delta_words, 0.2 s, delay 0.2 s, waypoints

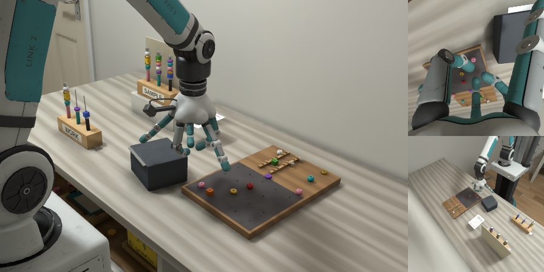R -14 497 886, -1 100 0, 52 0 86, 22, tips 0 -19 133, 111 -36 131, 11 15 132, -11 16 132, -113 -37 129. Base. Camera 622, 2 46 89, 100 -3 0

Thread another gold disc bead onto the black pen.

R right 90 down 50 near 20 cw 16 tipright 1 close 1t500501499i502499498m499499500r500500500l500500500 B500500500
